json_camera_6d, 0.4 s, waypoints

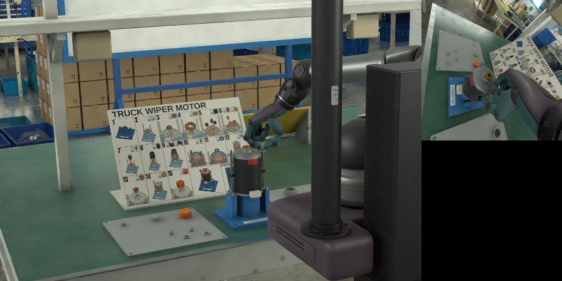R 138 26 1882, 1 97 25, -97 -5 25, 0, tips 17 35 106, 19 57 107, 7 43 73, -10 40 65, -21 39 59. Base. Camera 662, -3 -97 -24
{"arm": {"position": [0.138, 0.026, 1.882], "rotation": [-0.252, 0.242, -0.937, -0.968, -0.051, 0.247], "gripper": 0.000, "thumb": [0.017, 0.035, 0.106], "index": [0.019, 0.057, 0.107], "middle": [0.007, 0.043, 0.073], "ring": [-0.010, 0.040, 0.065], "little": [-0.021, 0.039, 0.059]}, "base": [0.000, 0.000, 0.000]}

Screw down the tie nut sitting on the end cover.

{"arm": {"position": [0.141, 0.028, 1.880], "rotation": [-0.783, 0.175, -0.597, -0.622, -0.179, 0.762], "gripper": 0.000, "thumb": [0.019, 0.039, 0.104], "index": [0.020, 0.052, 0.106], "middle": [0.007, 0.044, 0.072], "ring": [-0.010, 0.041, 0.064], "little": [-0.021, 0.039, 0.057]}, "base": [0.000, -0.001, 0.000]}
